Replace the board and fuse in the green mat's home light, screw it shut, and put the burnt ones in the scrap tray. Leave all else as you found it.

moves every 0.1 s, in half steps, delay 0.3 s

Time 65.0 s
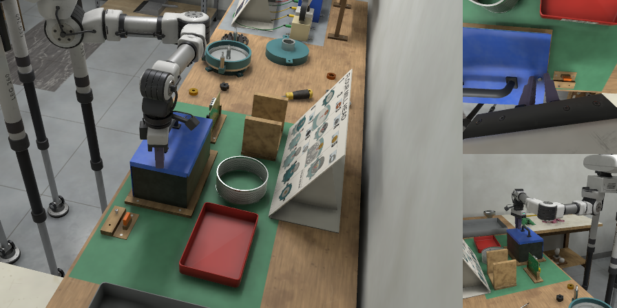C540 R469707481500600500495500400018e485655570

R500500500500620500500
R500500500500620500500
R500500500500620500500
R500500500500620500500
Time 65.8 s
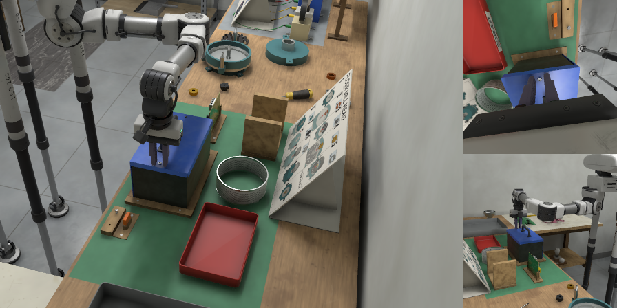C540 R469707481500600500403500526018e485656570

R500500500499620498500
R500500500502620499500
R500500500502620499500e501504498
R500500500500620500500
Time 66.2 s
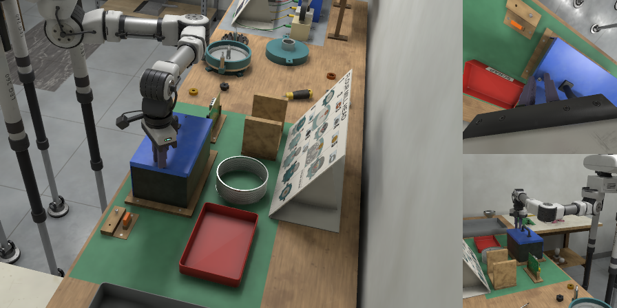C540 R469707481500600500460500592018e485657570

R500502500500620500500
R500502500500620500500
R500502500502622499500
R500500500501612498500
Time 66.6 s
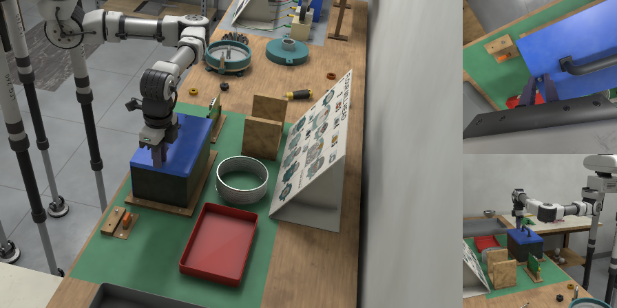C540 R469707481500600500546500589018e485658570

R500500500499570498500
R500500500500526500500
hold
R500500500
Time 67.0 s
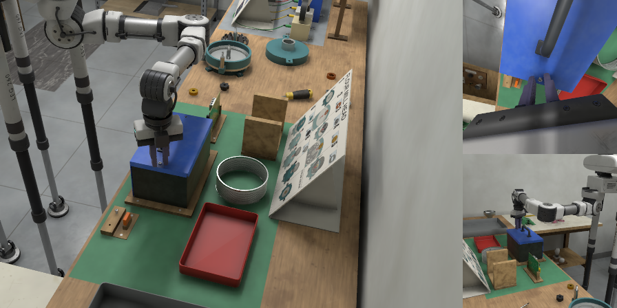C540 R469708481501600500597499526018e485658570

R500500500500500500482
hold
hold
hold
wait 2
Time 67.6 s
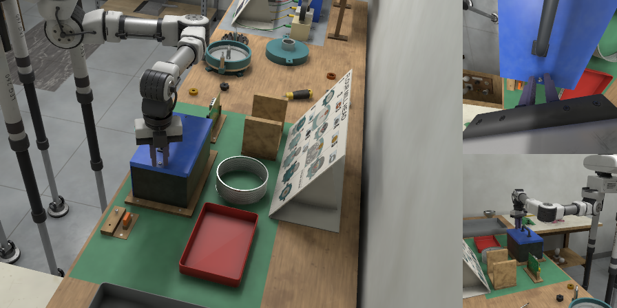C540 R469708481500600500598500521018e485658570

R500500500500492500500
R500500500500450500500
R500500500500406500500
R500500500498384501500
